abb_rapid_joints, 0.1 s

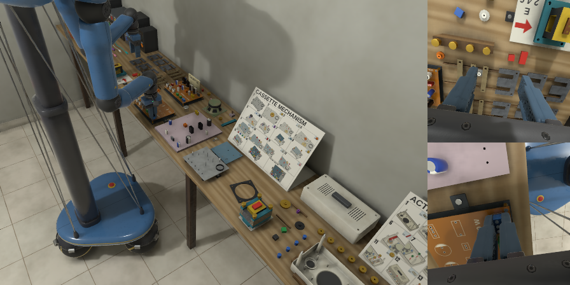R joints -33 -8 94 0 -85 -57, 331 -52 26, 1 0 -100, -100 -1 -1, 11. L joints 23 8 103 0 -111 -23, 445 369 180, 0 0 -100, 0 100 0, 60. Torso joints 844. Base. Camera -253 -1360 1068, 46 60 -65, 82 -58 4
T_ROB_R: MoveAbsJ [-33.2,-8.3,93.7,-0.1,-85.0,-57.5], vmax, fine, tool0;
T_ROB_R: g_MoveTo 10.6;
T_ROB_L: MoveAbsJ [22.8,8.1,103.1,-0.1,-111.5,-23.0], vmax, fine, tool0;
T_ROB_L: g_MoveTo 59.6;
Set_torso [844.3];
Set_base [0.0,0.0,0.0];

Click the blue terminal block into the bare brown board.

T_ROB_R: MoveAbsJ [-33.3,-8.7,95.3,-0.1,-86.2,-57.4], vmax, fine, tool0;
T_ROB_R: g_MoveTo 0.0;
T_ROB_L: MoveAbsJ [22.9,7.9,103.7,0.0,-111.7,-23.0], vmax, fine, tool0;
Set_base [0.1,0.0,0.0];
